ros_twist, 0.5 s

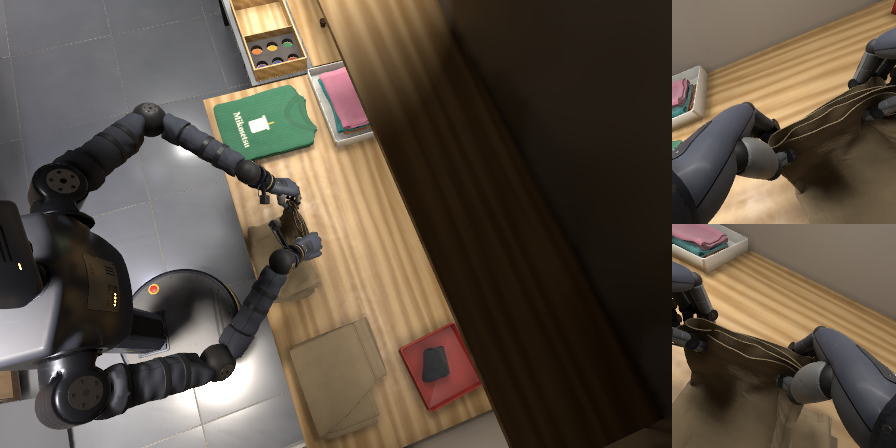R 602 77 884, -8 33 -94, 99 15 -3, 0, tips 14 44 122, 22 57 125, 3 57 125, -12 51 121, -27 53 109. L 585 198 879, -1 -35 -94, -100 -9 4, 0, tips 18 -43 123, 20 -58 126, 3 -52 124, -13 -49 122, -27 -51 109. Base. Camera 519 -271 2136, 15 29 -95, 96 -27 7

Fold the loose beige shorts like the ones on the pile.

right_twist: {linear: {x: 0.001, y: 0.000, z: 0.000}, angular: {x: 0.00, y: 0.00, z: 0.00}}
right_gripper: {position: 0.000}
right_thumb: {thumb_x: 0.000, thumb_y: 0.000, thumb_z: 0.000}
right_index: {index_x: 0.000, index_y: 0.000, index_z: 0.000}
right_middle: {middle_x: 0.000, middle_y: 0.000, middle_z: 0.000}
right_ring: {ring_x: 0.000, ring_y: 0.000, ring_z: 0.000}
right_little: {little_x: 0.000, little_y: 0.000, little_z: 0.000}
left_twist: {linear: {x: 0.001, y: 0.000, z: 0.000}, angular: {x: 0.00, y: 0.00, z: 0.00}}
left_gripper: {position: 0.000}
left_thumb: {thumb_x: 0.000, thumb_y: 0.000, thumb_z: 0.000}
left_index: {index_x: 0.000, index_y: 0.000, index_z: 0.000}
left_middle: {middle_x: 0.000, middle_y: 0.000, middle_z: 0.000}
left_ring: {ring_x: 0.000, ring_y: 0.000, ring_z: 0.000}
left_little: {little_x: 0.000, little_y: 0.000, little_z: 0.000}
cmd_vel: {linear: {x: 0.002, y: 0.000}, angular: {z: -0.002}}
